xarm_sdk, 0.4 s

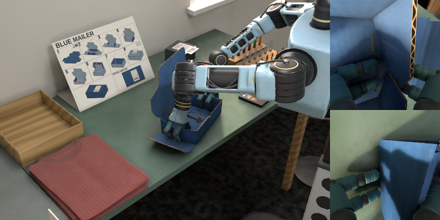R 441 -112 801, 0 43 -90, -2 90 43, 15, tips 19 -15 107, 19 16 106, -19 16 106, -19 -15 107. L 453 130 801, 0 36 -93, -2 93 36, 21, tips 19 19 109, 19 -18 108, -19 -18 108, -19 19 109. Base. Camera -128 1197 1807, 41 -70 -58, -86 -51 0
right.set_servo_cartesian([441.5, -112.3, 801.4, 154.6, 0.4, -178.7])
right.set_gripper_position(115)
right.move_thumb(18.6, -15.2, 106.5)
right.move_index(18.6, 16.0, 106.4)
right.move_middle(-18.6, 16.0, 106.0)
right.move_ring(-18.6, -15.4, 106.8)
left.set_servo_cartesian([453.3, 130.1, 801.0, 158.9, 0.2, -179.1])
left.set_gripper_position(157)
left.move_thumb(18.7, 19.0, 109.5)
left.move_index(18.6, -17.9, 108.3)
left.move_middle(-18.6, -18.0, 108.4)
left.move_ring(-18.6, 18.6, 109.3)
base.move(0.0, 0.0, 0.0)

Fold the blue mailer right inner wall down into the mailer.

right.set_servo_cartesian([441.0, -111.5, 804.0, 154.2, 0.0, -178.7])
right.set_gripper_position(209)
right.move_thumb(18.6, -23.8, 108.6)
right.move_index(18.6, 21.7, 107.8)
right.move_middle(-18.6, 22.5, 107.5)
right.move_ring(-18.6, -23.9, 108.8)
left.set_servo_cartesian([453.5, 127.8, 793.4, 159.1, -0.1, -179.1])
left.set_gripper_position(313)
left.move_thumb(18.7, 23.0, 109.5)
left.move_index(18.6, -41.5, 116.4)
left.move_middle(-18.6, -40.6, 116.5)
left.move_ring(-18.6, 22.6, 109.3)
